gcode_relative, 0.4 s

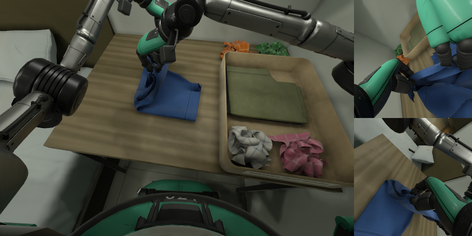R 484 85 948, 18 -5 -98, 24 97 0, 0, tips 15 46 122, 21 58 126, 4 57 125, -12 50 122, -28 53 109. L 633 54 951, 20 -1 -98, 5 100 0, 0, tips 12 -47 120, 18 -59 126, 3 -58 125, -13 -52 122, -28 -53 110. Base. Head 2 52. Camera 138 4 1254, 49 2 -87, 4 -100 -1

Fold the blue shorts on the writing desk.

T1 G91 G1 X-0.1 Y-1.6 Z-3.7 A0.5 B-0.2 C0.0 S0.0
T2 G91 G1 X-0.4 Y-1.5 Z-3.8 A0.5 B0.0 C0.0 S0.0
M100 (base) 0.1 0.4 0.0
